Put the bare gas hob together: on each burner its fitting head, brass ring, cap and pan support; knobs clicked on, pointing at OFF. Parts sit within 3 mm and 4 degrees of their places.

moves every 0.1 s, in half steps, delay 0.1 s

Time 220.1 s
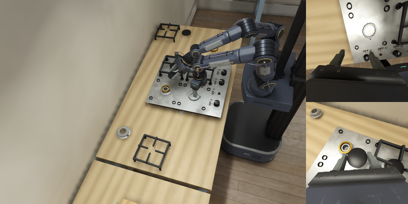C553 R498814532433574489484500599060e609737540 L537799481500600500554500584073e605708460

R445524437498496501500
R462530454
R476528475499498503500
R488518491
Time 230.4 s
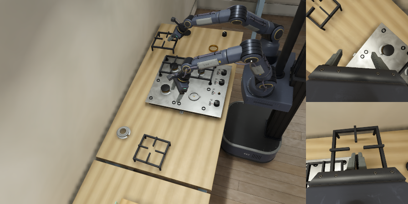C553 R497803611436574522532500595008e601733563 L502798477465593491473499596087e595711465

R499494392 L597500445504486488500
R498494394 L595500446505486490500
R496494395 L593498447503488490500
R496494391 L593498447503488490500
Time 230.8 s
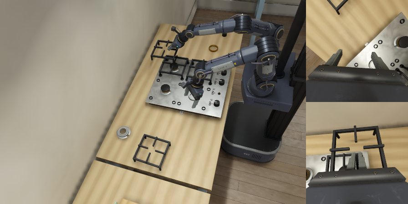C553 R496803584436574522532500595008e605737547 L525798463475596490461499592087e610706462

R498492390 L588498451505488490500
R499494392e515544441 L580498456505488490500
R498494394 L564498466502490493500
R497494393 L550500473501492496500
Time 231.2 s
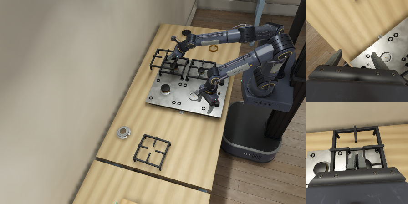C553 R495803560436574522532500595008e608746533 L544798452482598491453499588087e623703461

R497492393 L529500485501496497500
R498494394 L511498496
R497502393
R498514401499500504500
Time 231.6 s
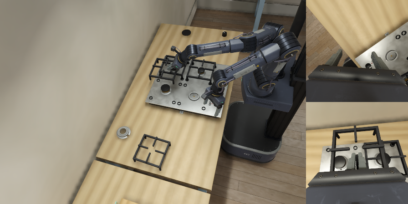C553 R493803536436574522532499595008e610755526 L550799448485598492450500587087e628703462

R499534415
R500548436
R500552464
R502544487
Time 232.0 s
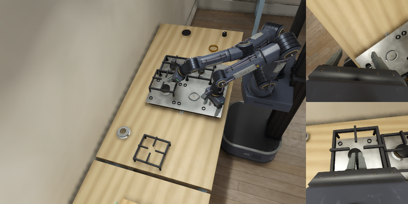C553 R493812517436573522532500595008e607766525 L550799448485598491450500587087e628703462

R503524497
hold
hold
R503492501
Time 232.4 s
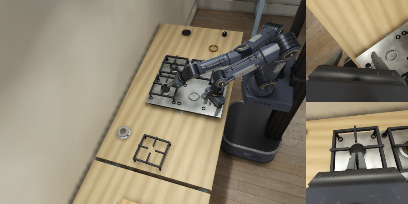C553 R492819515436573522532500595008e606770525 L550798448485598491450500587087e628703462

hold
R503494501
R501502504
R501510504
R501512504
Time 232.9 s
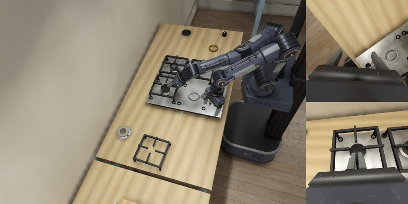C553 R492819515435573522532500595008e606771525 L550798448485598491450500587087e628703462

R503508501
R503504501
R503504501500502500518
hold
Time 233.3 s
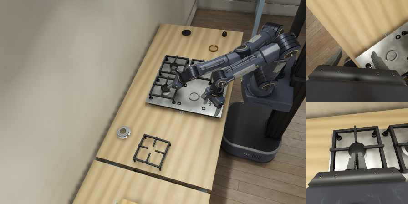C553 R492823515435573522532500595008e605772525 L550799448485598491450500587087e628703462

R503498503501500502500
hold
hold
hold
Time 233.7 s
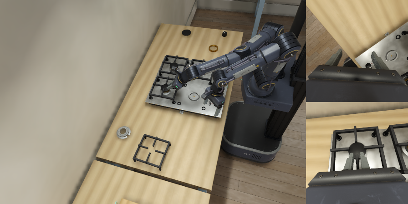C553 R492823515435573522532500595025e605773525 L550798448485598491450500587087e628703462

hold
hold
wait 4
R503498503
hold
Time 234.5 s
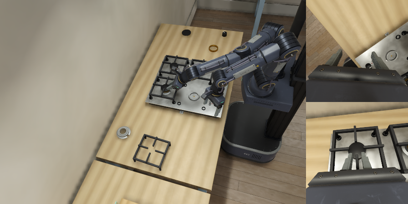C553 R492823515435573522532500595026e605773525 L550799448485598491450500587087e628703462

hold
hold
R506468504e505492496 L476500517499504503500
R511442513500500500540 L448504534498508505500
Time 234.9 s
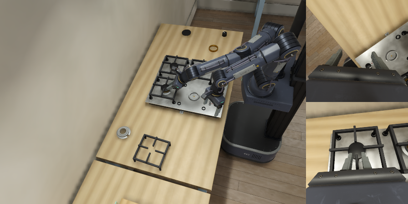C553 R492823516436573522532500595026e605773525 L550799448485598491450500587087e628703462

R526444537499498496540 L429506545496512508500
R544464563497496492540 L420506550495514510500
R559480579497494491540 L417506554495514510500
R562490584497492491538 L414508555495514510500
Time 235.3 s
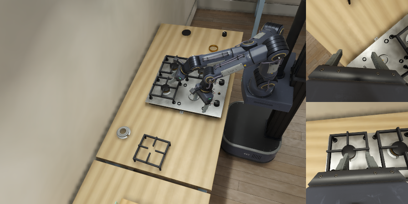C553 R499812525438576520530500595057e612762522 L533800458478597490459500591087e617704461

R564498587498492490500 L410508556496514512500
R565500589498494488500e524428525 L409508559496514512500
R566502589498494488500e519430534 L411508558496514512500
R566502587498494488500 L410510556496514512500
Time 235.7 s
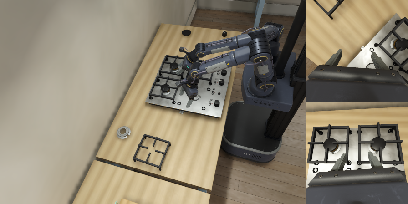C553 R512812544442581514524500597066e620743525 L513803471470595490469500595087e600709463

R565500589498494488500 L408510557496516512500
R563500590498494490500 L411512558498516511500
R565500591500494489500 L409512559498516513500
R567500590500492487500 L409512559498514513500
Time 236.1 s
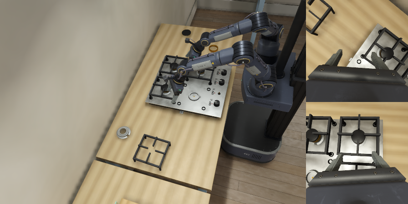C553 R526813563448585510519500598088e622727537 L492806483461592492480500598087e585715469

R564500587498492488500e506454570 L410512556498514513500
R564500587498494488500e508460569 L410514556498516513500
R565500591498494488500e510462573 L408518557498516513500
R565498591498494490500 L409518559498514513500
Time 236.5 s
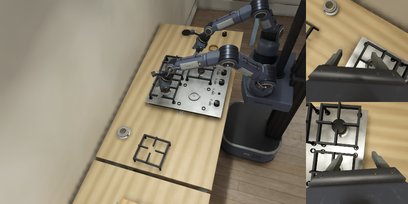C553 R539813582455589506514500599088e625716553 L472809495453588496491500600087e571725476

R565500591500494489500 L411522558498514513500
R565500589500492487500 L414524555500516513500
R565500589500492487500 L420528550500514513500
R565500589500494489500 L431534544500512511500
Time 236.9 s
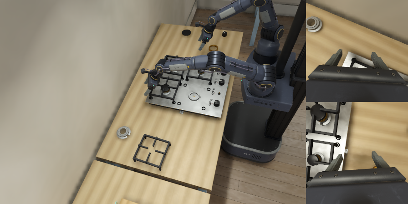C553 R551813599462592503509500600088e628709570 L455814507446584500500500600087e558741484

R566500589500494489500e509490554 L449536536502512510500
R566502589500494487500e506494551 L467536521501508508500
R564502587500494489500e507498553 L486520507500504506500
R565502589500494489500e505502554
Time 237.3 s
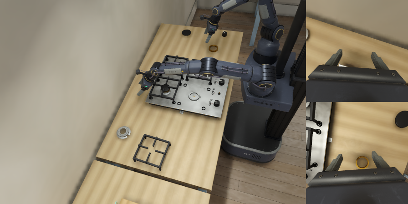C553 R565813618470595501503500600088e631706583 L443822514441581505508500600087e551756489

R564504587500492489500e501504549 L501496497
R565504589500492489500
R564506587500494489500
R565508591502494487500
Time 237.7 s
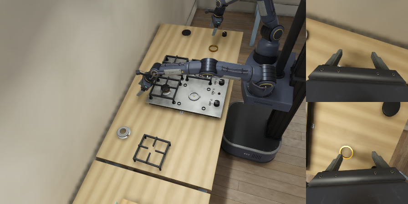C553 R580815640478598499497500600088e633706594 L442823514440580505509500600087e551757490

R565510589502492489500
R564510587500492489500e482520545
R564512587500494489500
R562516588502494489500
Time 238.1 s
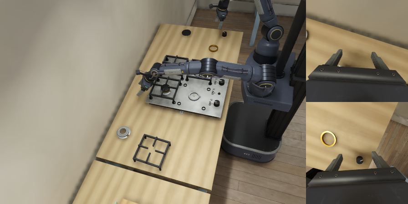C553 R594817659486599499492500600088e632709605 L442823514440580505509500600087e551757489

R561522586502494489500
R562526584502492489500
R555534576503492490500e476540551
R547540564504494492500e475542548
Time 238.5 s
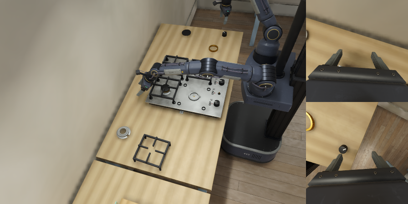C553 R607822678495600499486500599088e628715617 L442823514440580505509500600087e551757489

R533544543502496493500
R522542526502498495500
R510526511501498497500
hold
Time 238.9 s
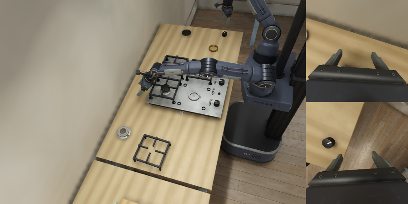C553 R613832687500600500483500599088e624723625 L442823515440580505509500600087e551757489

L504498499
hold
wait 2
R501498497
R499498496
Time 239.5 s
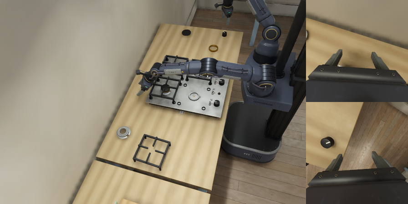C553 R613832687500600500483500599088e624724626 L442823515440580505509500600087e551757489

hold
hold
hold
B500502500
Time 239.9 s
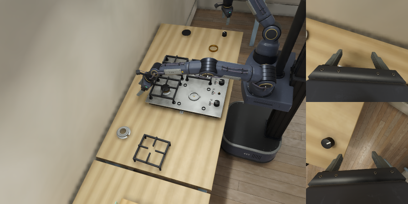C553 R613832686500600500483500599088e623724626 L442823515440580505509500600087e551757489

B501510501
B501522501
R500496494 B502535502
B503545503
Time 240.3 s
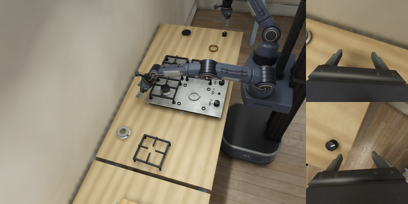C553 R610832681500600500483500599088e622724622 L440823509440580505509501600087e549757485

B504553504
B504560504
B504563504
B503565504
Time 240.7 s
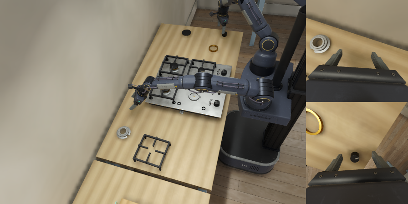C553 R599832658500600500482500598088e612724601 L430823484440580504507500600087e540757464

B503562504
B503560504
B503552503
B503544503
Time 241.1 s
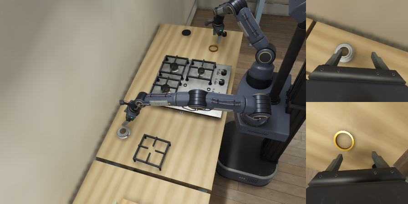C553 R588832635500600500481500598088e600724575 L422823459440580504506500600087e531757437

B503532502
R503502503500500500500 B502521502
B500509501
hold
